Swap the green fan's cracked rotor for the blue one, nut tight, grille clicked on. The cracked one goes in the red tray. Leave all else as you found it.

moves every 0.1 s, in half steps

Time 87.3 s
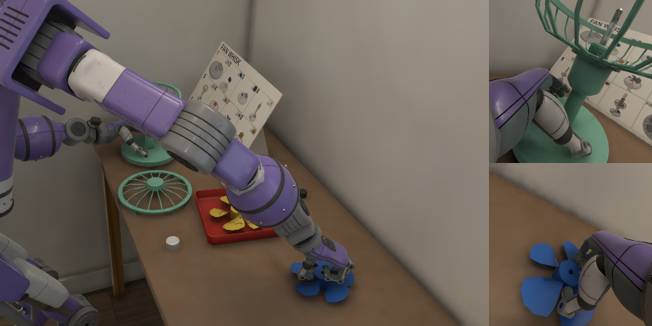C532 R558701457500600500600500510029t516516607i516577608m506544574r490540566e489599428 L445694583586549490478519404096t518507623i521394624m504394625r487393621e341662520

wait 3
R502500500t500504500i500496500
Rt500505500i500495500 Lr498502501
Ri501495500
Rt501503500i501495500
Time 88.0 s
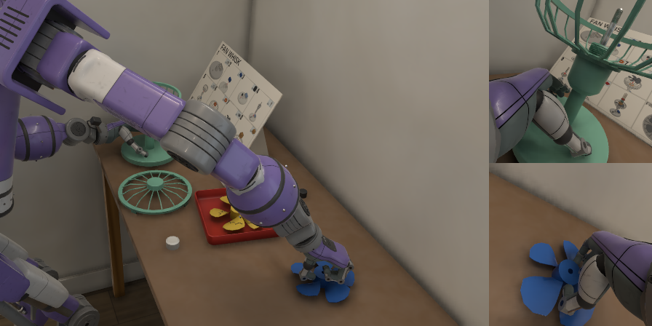C532 R558701456500600500600500510023t516520607i517573608m506544574r490540566e489599428 L445694583586549490478519404096t518507623i521394624m504394625r487393621e341662520

Rt500499500i500499500
Rt500502499i500497499m500500499r500500498
Rt500505498i501494497m500500497r500500497
Rt501507498i501493497
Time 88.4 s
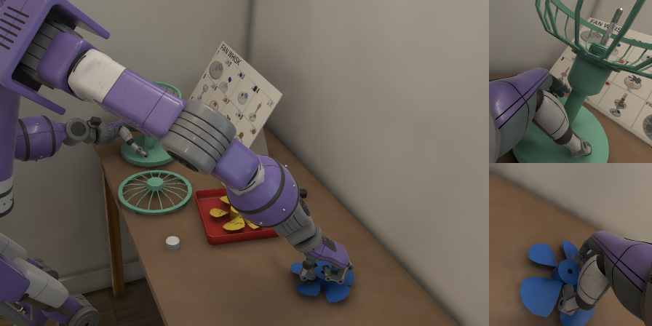C532 R558701456500600500600500510022t516521606i517571607m506544573r490540565e489599428 L445694583586549490478519404096t518507623i521394624m504394625r488393621e341662520

Rm500500497r500500497
Rt501509498i501491498m500500497r500500497
Rm500500497
Rm500500497r500500497
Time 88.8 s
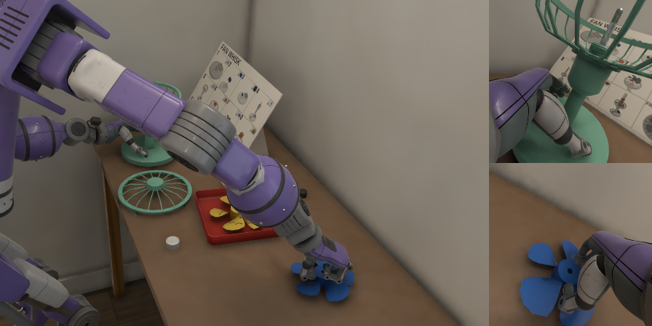C532 R558701456500600500600500510021t516522607i517571608m506544569r490540561e489599428 L445694583586549490478519404096t518507623i521394624m504394625r488393621e341662520

R500502500t501509497m500500497
Rt501510497i502490496m500500497r500501497
R500494500m500500497 Lr498502501
R500474500m500500497r500501498
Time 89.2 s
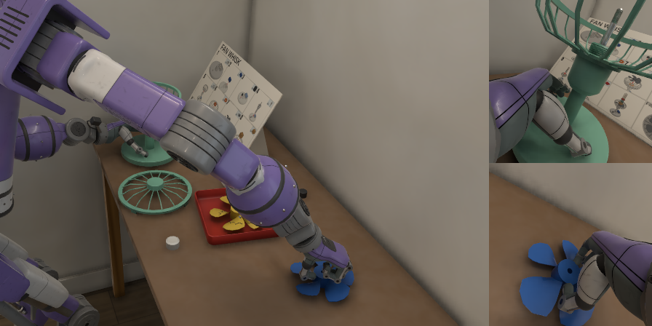C532 R558701456500600500600500510021t517522607i517571608m506544565r490541558e489599428 L445694583586549490478519404096t518507623i521394624m504394625r488393622e341662520

R497452505m500501498r500501498
R486440518500494500500m500501498
R471434535500488500500t500511497i501489496r500501499
R452434558500482500500i502489496
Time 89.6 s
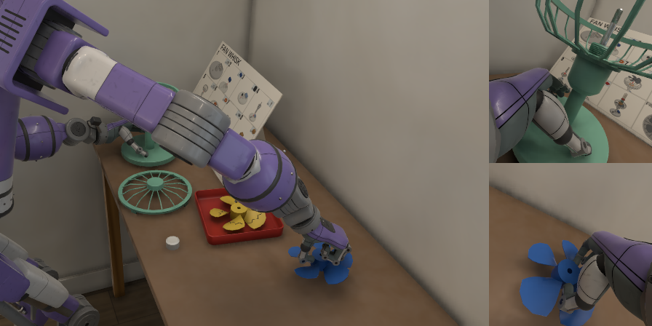C532 R555689460500600500599500514021t517522607i517571608m506545563r490542556e486592422 L445694583586549490478519404096t518507623i521394624m504394625r488393622e341662520

R434438577500478500500r500501500
R427444584500474502500
R427450584500472502500
R426456587500470502500
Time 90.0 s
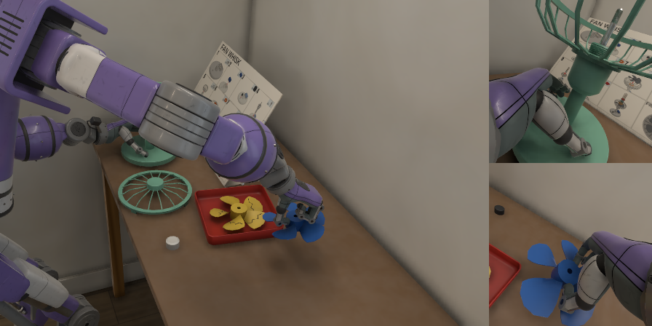C532 R540676477500600500595500532021t516522607i517571608m506545562r490543556e482586417 L445694583586549490478519404096t518507623i521394624m504394625r488393622e341662520

R422458590500468500500
R424462587500468500500 Lr497502501
R422462590500466502500
R424464589500466502500
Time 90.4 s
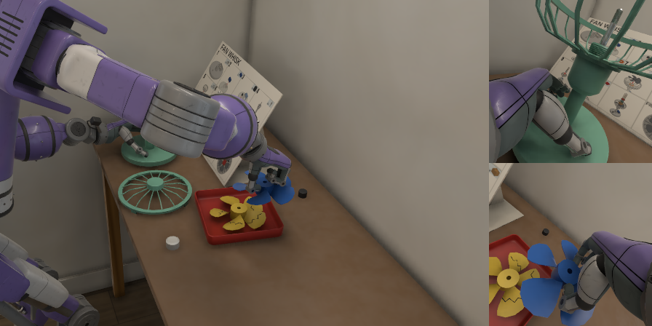C532 R523668496500600500585500553021t516522607i517571608m506545562r490543556e483586418 L445694583586549490478519404096t518507623i521394624m504394625r488393622e341662520

R423464592500464502500 Lr497502500
R423466592500464502500
R422468590500464500500
R422468590500464500500
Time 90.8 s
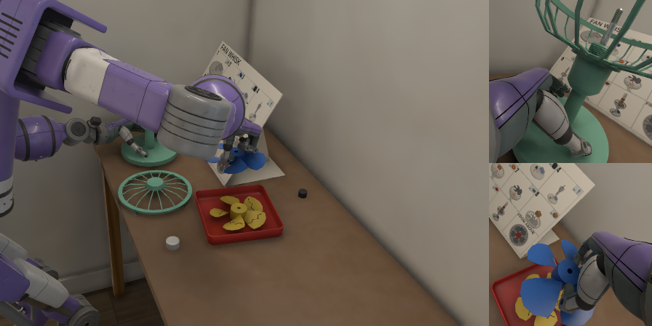C532 R506660515500600500567500574021t516522607i517571608m506545562r490543556e488591425 L445694583586549490478519404096t518507623i521394624m504394625r487393621e341662520

R421468592500464502500e533526564
R421470592500464502500e535520574
R423472592500466500500
R419472593500466500500
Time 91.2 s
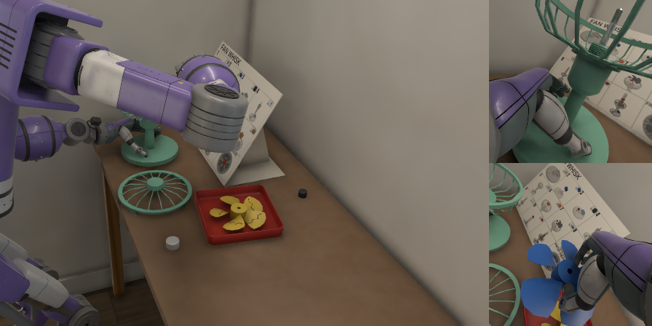C532 R489653535500600499545500589021t516522607i517571608m506545562r490543556e496596440 L445694583586549490478519404096t518507623i521394624m504394625r487393621e341662520

R420472590500466502500
R423474592502466502500
R421476594502468500500e511510612
R419478595500470500500e505504618
